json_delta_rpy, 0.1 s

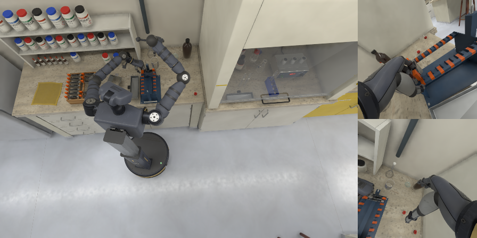R 599 -118 478, 0 0 -100, 100 0 0, 96, tips 15 -12 123, 21 106 124, 4 106 125, -13 107 122, -28 104 102. L 583 46 151, -11 -19 -98, -16 97 -17, 24, tips 16 -20 124, 15 -75 124, 6 -43 71, -10 -41 63, -21 -39 58. Base. Camera -382 -475 1690, 35 7 -93, 18 -98 -1

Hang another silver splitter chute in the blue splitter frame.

{"left": {"position": {"x": 0.0, "y": -0.1, "z": -0.9}, "grip": 0.26, "ring": {"ring_x": 0.8, "ring_y": 0.0, "ring_z": 0.9}}}
